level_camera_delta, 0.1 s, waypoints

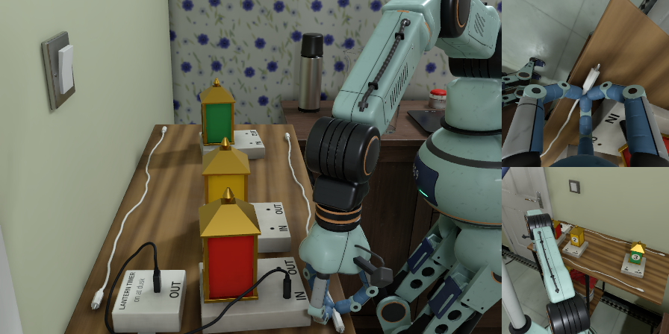R 117 491 606, 0 100 0, -100 0 -1, 3, tips 0 -14 132, 10 6 132, -3 2 132. Base. Camera 493, 0 40 92, 100 -1 0

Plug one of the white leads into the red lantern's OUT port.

R499468505500488499497t500502499i499499499m502499498 B500500500
